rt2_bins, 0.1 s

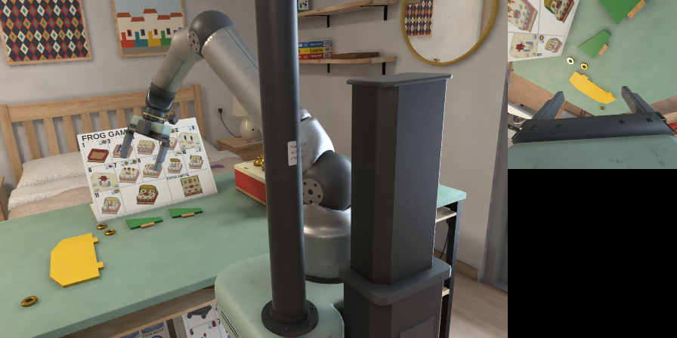R 615 233 212, -4 44 -90, -75 -61 -26, 110. Base. Camera -518 408 502, 86 -41 -29, -45 -89 -7

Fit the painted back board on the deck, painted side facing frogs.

0 124 137 128 127 126 133 1 128 128 128
